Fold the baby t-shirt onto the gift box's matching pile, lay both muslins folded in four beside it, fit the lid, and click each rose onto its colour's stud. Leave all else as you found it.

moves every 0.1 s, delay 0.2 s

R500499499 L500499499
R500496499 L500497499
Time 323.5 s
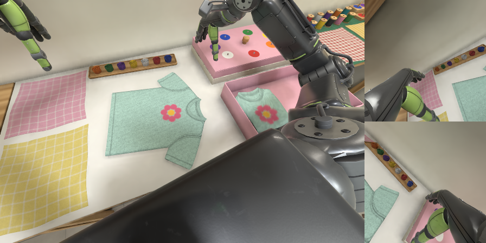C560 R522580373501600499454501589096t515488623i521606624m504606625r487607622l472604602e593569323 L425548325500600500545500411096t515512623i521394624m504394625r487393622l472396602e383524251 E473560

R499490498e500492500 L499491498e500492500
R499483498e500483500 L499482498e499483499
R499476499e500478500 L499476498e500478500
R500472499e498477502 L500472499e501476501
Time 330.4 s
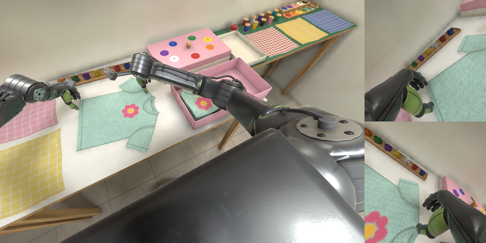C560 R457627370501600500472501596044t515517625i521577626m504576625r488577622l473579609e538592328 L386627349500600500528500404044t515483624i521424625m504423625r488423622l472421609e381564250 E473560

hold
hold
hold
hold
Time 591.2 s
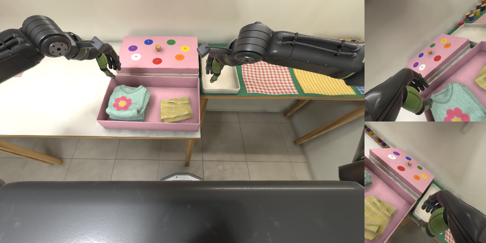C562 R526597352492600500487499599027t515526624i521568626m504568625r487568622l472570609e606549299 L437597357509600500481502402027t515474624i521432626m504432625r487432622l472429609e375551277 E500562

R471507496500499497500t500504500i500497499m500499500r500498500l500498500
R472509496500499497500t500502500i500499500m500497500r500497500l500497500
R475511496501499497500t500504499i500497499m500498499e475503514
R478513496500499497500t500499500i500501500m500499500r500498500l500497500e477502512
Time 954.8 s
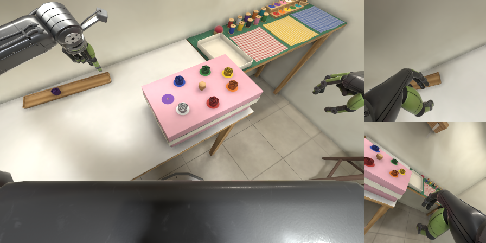C562 R604585314499597526474475593043t515518624i524576625m506576625r490540566l479539559e625566209 L416596363506600504569499428036t515478624i524428625m506427625r490460567l478461560e380550286 E500562

L454512498499484500500
L454511498500485500500
L455512498500486501500
L455513499500487501500
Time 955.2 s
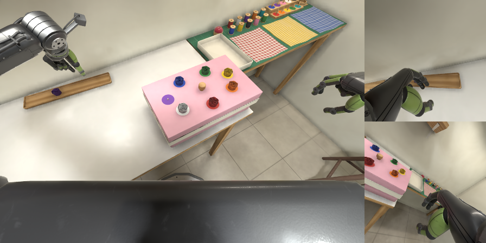C562 R604586314499597526474475593043t515518624i524576625m506576625r490540566l479539559e625566208 L396601363505600504584498446036t515478624i524428625m506427625r490460567l478461560e376551280 E500562

L456513500500488501500e498500497
L458514500500489501500
L461513501500489501500
L464513501500488500500
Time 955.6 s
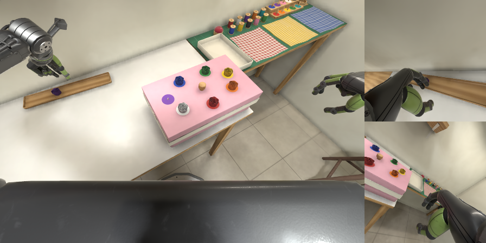C562 R604585314499597526474475593043t515518624i524576625m506576625r490540566l479539559e625565208 L377607363503600505593499463036t515478624i524428625m506427625r490460567l478461560e375552278 E500562

L468513501501489500500
L471513501500490501500
L475512502500492501500
L478511502500494501500
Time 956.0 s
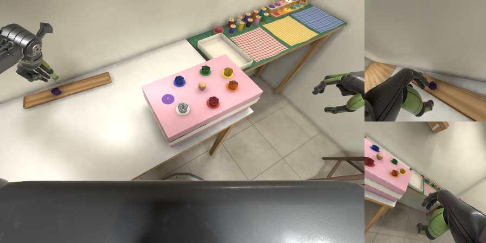C562 R604585314499597526474475593043t515518624i524576625m506576625r490540566l479539559e625566209 L363612363502600505597499477036t515478624i524428625m506427625r490460567l478461560e376554279 E500562

L481511502501496501500
L485512503
L488511503500499500500
L492510502500498500500
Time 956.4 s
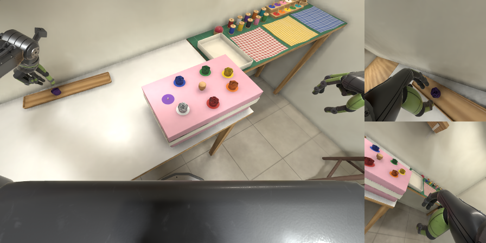C562 R604585314499597526474475593043t515518624i524576625m506576625r490540566l479539559e625566208 L352619365501600505599500487036t515478624i524428625m506427625r490460567l478461560e378556282 E500562

L496508502
L497506502
hold
hold
